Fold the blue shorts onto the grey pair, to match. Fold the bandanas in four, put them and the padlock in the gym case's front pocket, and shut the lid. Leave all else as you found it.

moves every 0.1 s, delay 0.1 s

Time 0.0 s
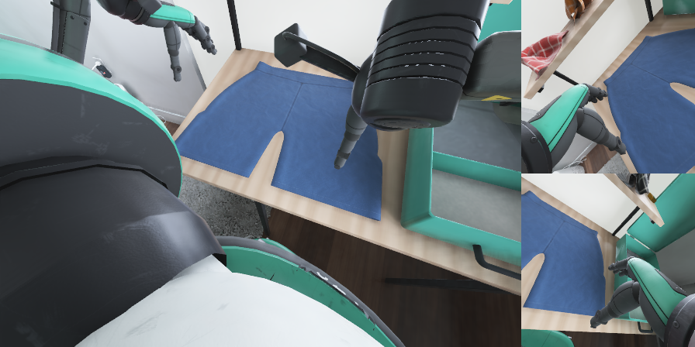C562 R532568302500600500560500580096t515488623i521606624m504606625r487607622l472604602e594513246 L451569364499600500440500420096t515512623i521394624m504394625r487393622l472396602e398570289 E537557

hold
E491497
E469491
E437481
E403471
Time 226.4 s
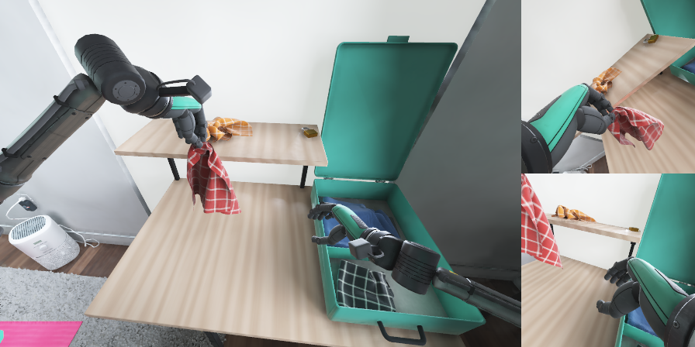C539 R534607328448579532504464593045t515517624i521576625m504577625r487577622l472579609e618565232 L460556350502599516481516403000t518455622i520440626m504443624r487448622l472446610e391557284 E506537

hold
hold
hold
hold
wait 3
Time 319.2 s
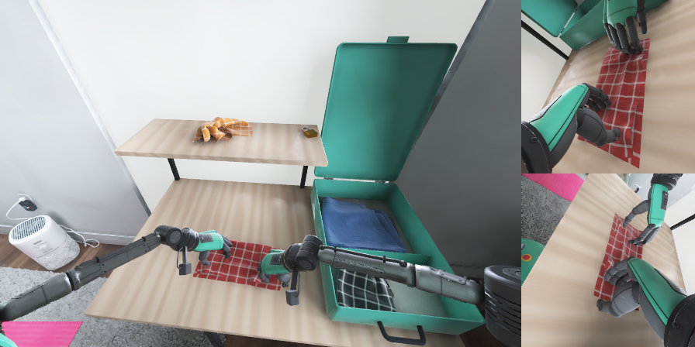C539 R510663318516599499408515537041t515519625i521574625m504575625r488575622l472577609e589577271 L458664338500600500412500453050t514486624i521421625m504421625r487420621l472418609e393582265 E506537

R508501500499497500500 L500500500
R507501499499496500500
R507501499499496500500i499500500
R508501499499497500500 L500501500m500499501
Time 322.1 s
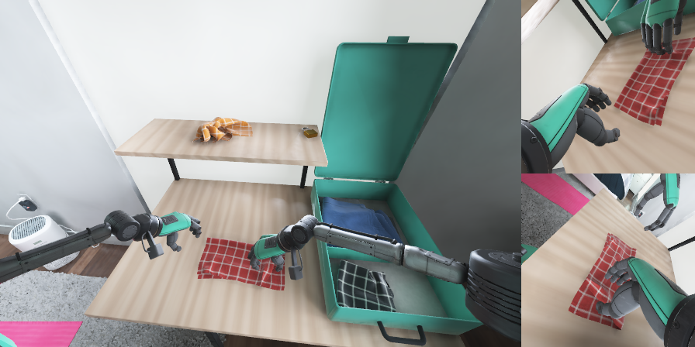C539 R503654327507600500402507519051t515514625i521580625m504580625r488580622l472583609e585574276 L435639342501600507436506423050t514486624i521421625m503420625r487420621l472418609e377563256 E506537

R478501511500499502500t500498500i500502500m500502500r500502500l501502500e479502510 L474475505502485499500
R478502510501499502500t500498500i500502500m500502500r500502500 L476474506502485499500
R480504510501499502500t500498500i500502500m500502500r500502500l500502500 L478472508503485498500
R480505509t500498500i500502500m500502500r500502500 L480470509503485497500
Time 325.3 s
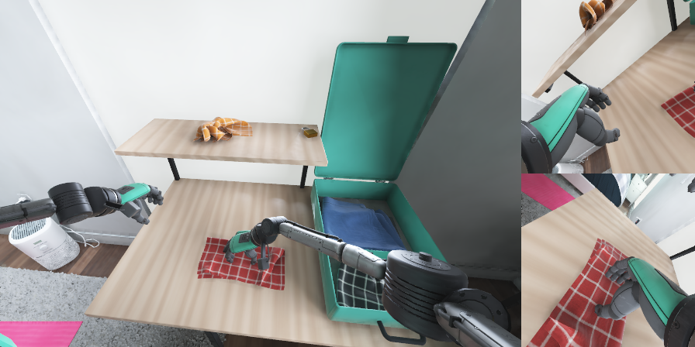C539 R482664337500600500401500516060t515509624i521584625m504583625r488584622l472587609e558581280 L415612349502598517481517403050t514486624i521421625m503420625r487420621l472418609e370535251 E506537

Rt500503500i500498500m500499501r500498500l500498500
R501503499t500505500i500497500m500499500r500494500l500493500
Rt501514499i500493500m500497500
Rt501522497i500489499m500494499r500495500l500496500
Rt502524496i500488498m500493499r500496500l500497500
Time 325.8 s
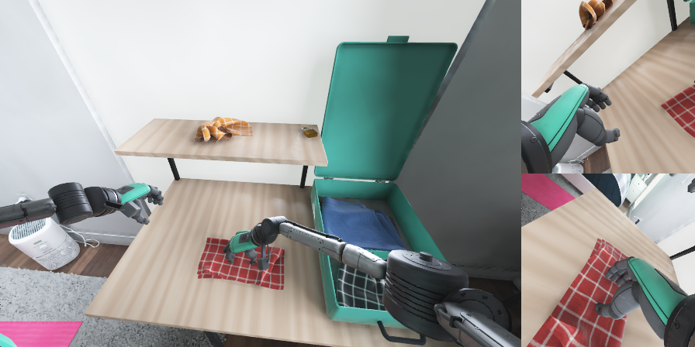C539 R482664336500600500401500516051t515515624i521580625m504581625r488579622l472580609e558581280 L415612349502599517481517403050t514486624i521421625m503420625r487420621l472418609e370535250 E506537

Rt501518496i500489498m500492499r500494500l500494500
Rt500507499i500493499m500494500r500494500l500493500
Rt499497502i500498501m500497501r500497500l500497500
Rt499488503i500504501m500502501r500502500l500502500
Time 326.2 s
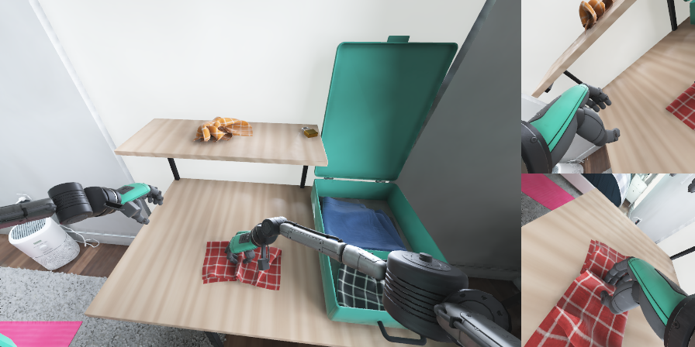C539 R482665336500600500401500516020t516535621i521568624m504572624r488572622l472574609e558581280 L415612349502599517481517403050t514486624i521421625m503420625r487420621l472418609e370535250 E506537

Rt499484503i500508502m500504502r500504500l500505500
R501503500t499485502i500508501m500504501r500504500
Rt499487502i500507501m500503501
Rt500489501i500505501m500503501
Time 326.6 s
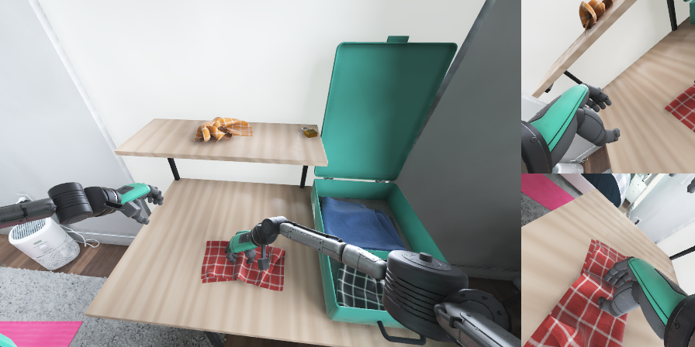C539 R482664337500600500401500516037t515522624i521574625m504575625r488576622l472578610e558581280 L415612349502598517481517403050t514486624i521421625m503420625r487420621l472418609e370535251 E506537

R501503499t500490501i500504501
Rt500497500i500498500m500498500r500497500l500498500
Rt500506500m500499500r500494500l500494500 L501500500
Rt501514498i500494499m500497499
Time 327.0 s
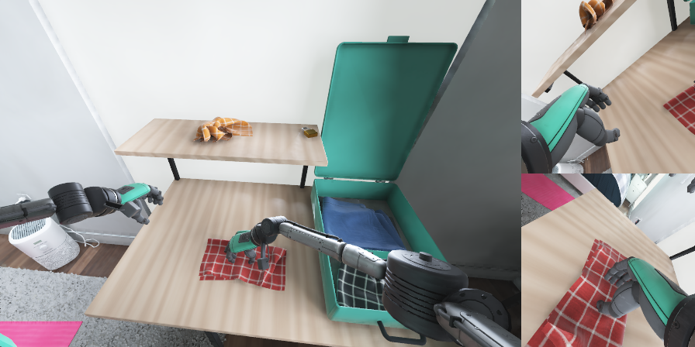C539 R482664337500600500401500516044t515517624i521576626m504575625r488575622l472577610e558581280 L415612349502599517481517403050t514486624i521421625m503420625r487420621l472418609e370535250 E506537

Rt501521496i500491498m500496499
Rt502523495i500489498m500494499r500498500l500498500
Rt502518495i500489498m500494499r500497500l500497500
Rt501508498m500495500r500496500l500496500
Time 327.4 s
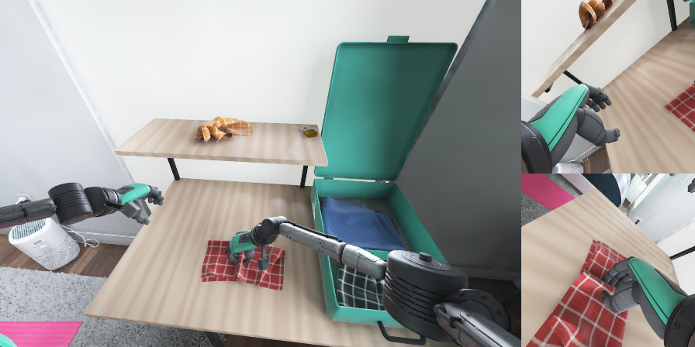C539 R482665336500600500401500516014t516539620i521567624m504570624r488570622l472572610e558581280 L415612349502599517481517403050t514486624i521421625m503420625r487420621l472418609e370535250 E506537

R501502499t499499501i500497500r500495500l500495500
R501503499t499493503i500501501r500495500l500496500
Rt499492503m500499501l500496500
Rt499493502i500502501r500497500
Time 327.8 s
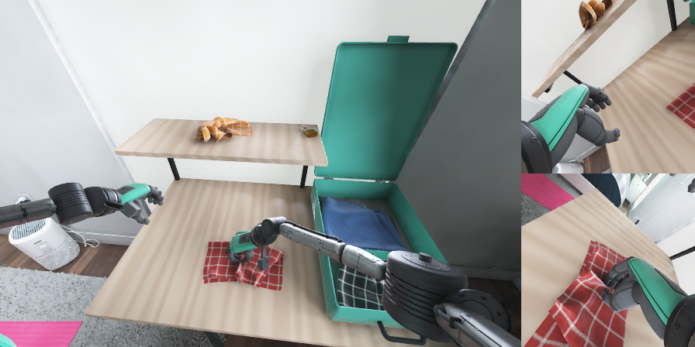C539 R482665336500600501401500516010t516539621i521562624m504566624r488564622l472567610e558582280 L415612349502598517481517403050t514486624i521421625m503420625r487420621l472418609e370535250 E506537

Rt499495502i500503501l500498500
Rm500500501
Rt500495501i500503501m500501501r500501500l500501500
Rt499493502i500502501m500500501r500503500l500503500
Rt499492502r500503500
Rt499496502i500501501m500499501r500499500l501499500
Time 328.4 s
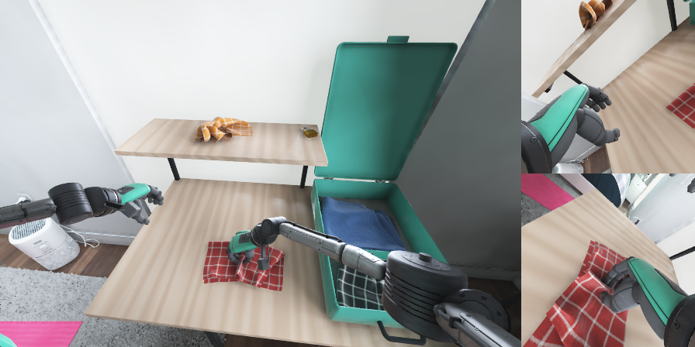C539 R482664336500600501401500516016t515534623i521564624m504566624r488564622l472566610e558581280 L415612349502598517481517403050t514486624i521421625m503420625r487420621l472418609e370535250 E506537

Rt500501500r500497500l501497500
R502504499t501511497i500495499m500497499r500496500l500496500
Rt502519493i500490497m500495498r500497500
R501503499t502520492i500489496m500494498
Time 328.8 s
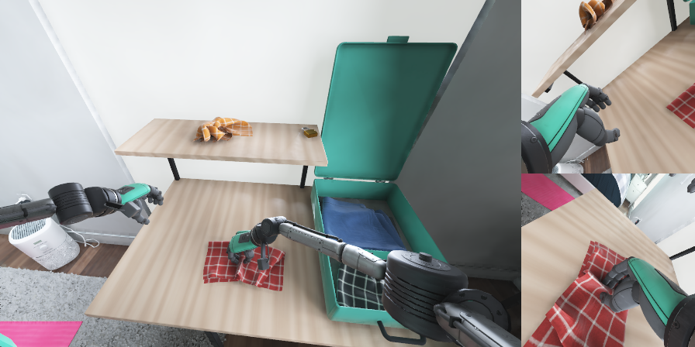C539 R482664337500600501401500516013t515535623i521563625m504564625r488562622l473564610e558581280 L415612349502598517481517403050t514486624i521421625m503420625r487420621l472418609e370535251 E506537

Rt502518492i499490496m500494498l500499500
R501502500i499491497r500499500l500499500
R501503500t501516493m500496499l500498500
Ri500489497m500496499r500498500
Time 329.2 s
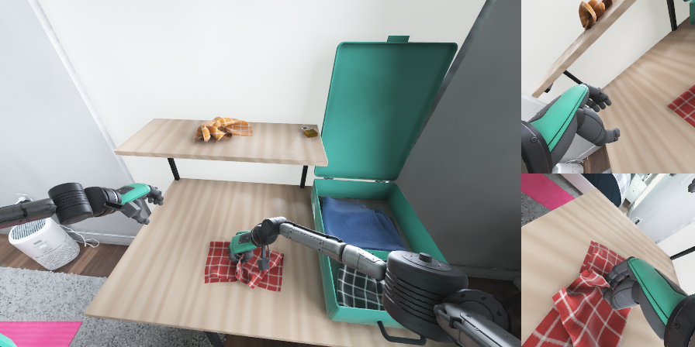C539 R482665336500600500401500516000t516545620i520559623m504560623r488560622l472562610e558581280 L415612349502599517481517403050t514486624i521421625m503420625r487420621l472418609e370535250 E506537

Rm500495499
Rt502517492i500488496r500498500l500498500
Rm501494498
R501503499i499488496r500499500
Rt502518491r500499500
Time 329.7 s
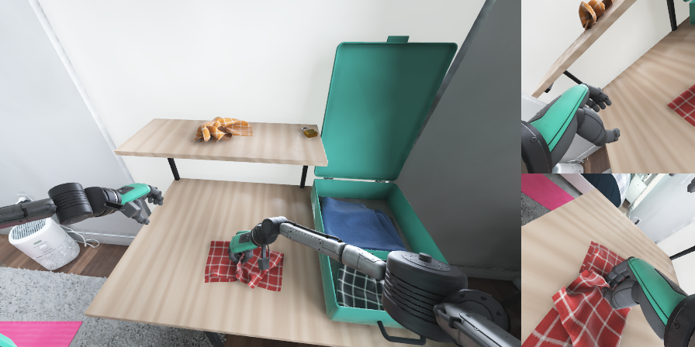C539 R482665337500600500401500516000t517545621i521559624m504559624r488557622l472559610e558581280 L415612349502598517481517403050t514486624i521421625m503420625r487420621l472418609e370535250 E506537

hold
hold
Rl500499500
Ri500487495
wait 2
R501502500i500487496
R501499499
R501493499
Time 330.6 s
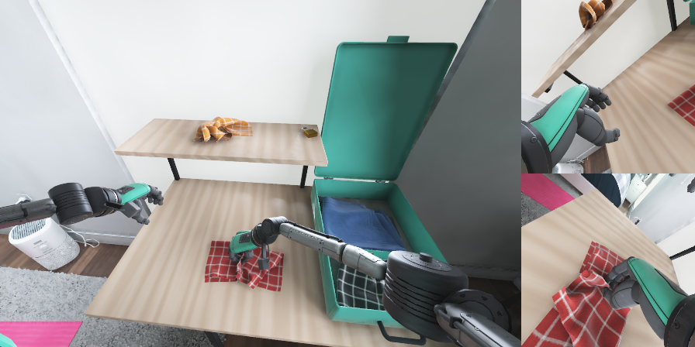C539 R483664336500600500401500516000t517545621i521559624m504559624r488557622l472558610e558581280 L415612349502599517481517403050t514486624i521421625m503420625r487420621l472418609e370535250 E506537

R500485499t502519491m500494498r500499500
R501475500i499486495
R502469499r500499500l500499500
R504465498499500500500t501520490m500494498r500499500
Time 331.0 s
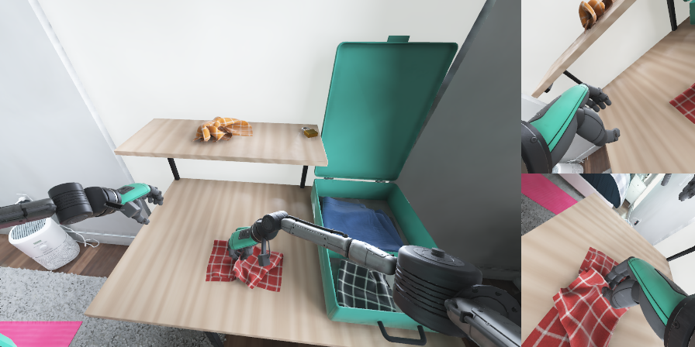C539 R483657336500600500401500516000t517545621i521559625m504558624r488556622l472558610e562579281 L415612349502599517481517403050t514486624i521421625m503420625r487420621l472418609e370535250 E506537

R504464497499499500500i499485494r500499500
R504464497e517483506
R504464497t502520490r500499500l500499500e516482506
R505464497
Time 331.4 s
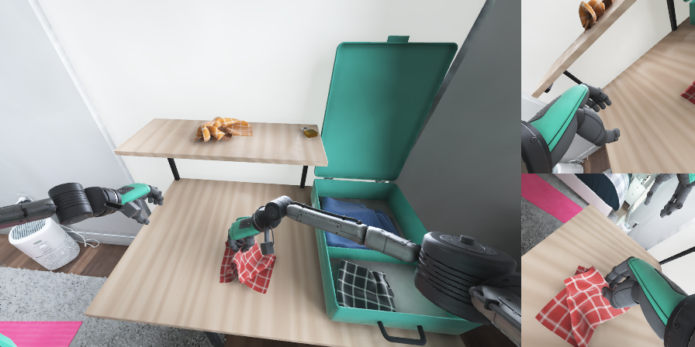C539 R484642335500600500401500516000t516545621i520560625m504557624r488555622l472557610e570574283 L415612349502599517481517403050t514486624i521421625m503420625r487420621l472418609e370535250 E506537

R506465497499499499500
R509465496
R510465495500499500500
R513467494500499500500
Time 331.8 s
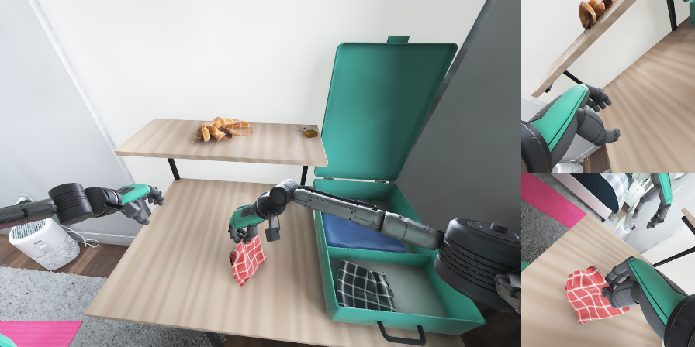C539 R487628333501600500401501515000t516545621i520560625m504557624r488554622l472556610e576567284 L415613349502599517481517403050t514486624i521421625m503420625r487420621l472418609e370535250 E506537

R515468493
R517468493499499500500e520484497
R517469493499498500500
R516469493
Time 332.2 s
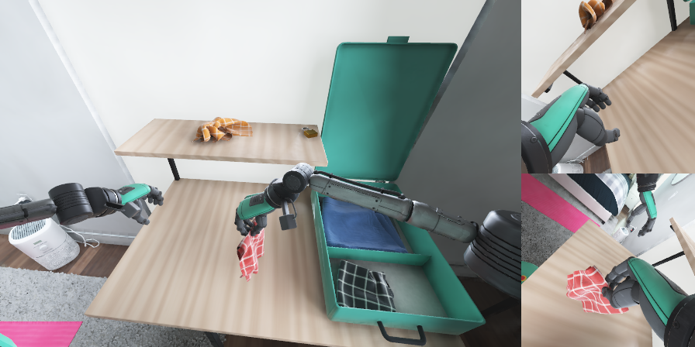C539 R494614330501600500401501513000t517545621i520560625m504558624r488554622l472556609e585562283 L415613349502599517481517403050t514486624i521421625m503420625r487420621l472418609e370535250 E506537

R515471493
R512476494499499500500
R509482496
R506489498
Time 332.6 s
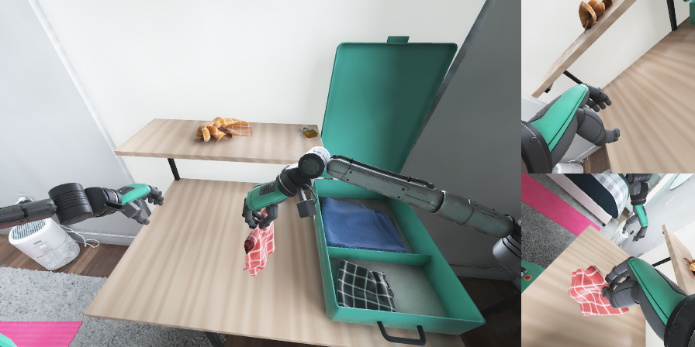C539 R499603328500600500401500512000t517545621i520560625m504558624r488554622l472556609e591557281 L415612349502599517481517403050t514486624i521421625m503420625r487420621l472418609e370535250 E506537

R503494499
R501497500
hold
R500500500
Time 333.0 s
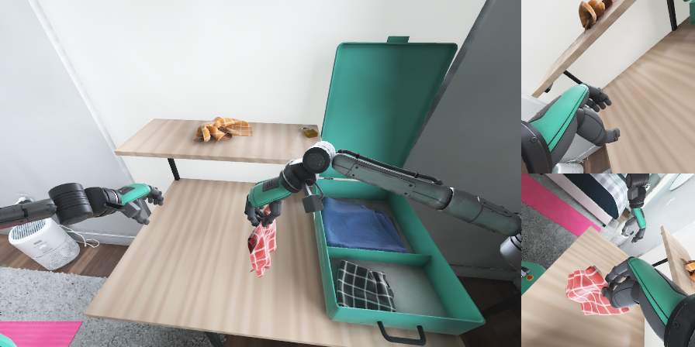C539 R500600327500600499401500512000t517545621i520560625m504558624r488554622l472556609e593555281 L415613349502599517481517403050t514486624i521421625m503420625r487420621l472418609e370535250 E506537

hold
hold
hold
hold
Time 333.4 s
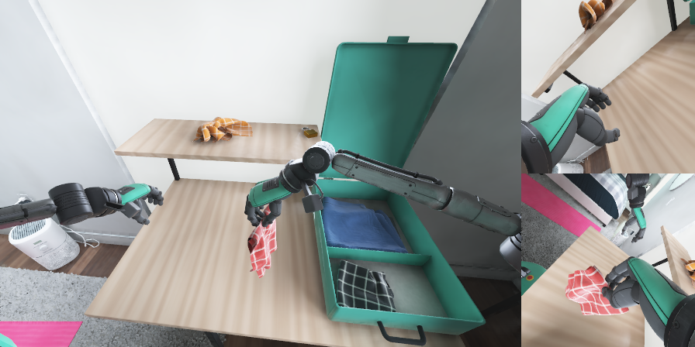C539 R500601327500600499401501512000t517545621i520560625m504558624r488554622l472556609e592555281 L415612349502599517481517403050t514486624i521421625m503420625r487420621l472418609e370535250 E506537

hold
hold
hold
hold
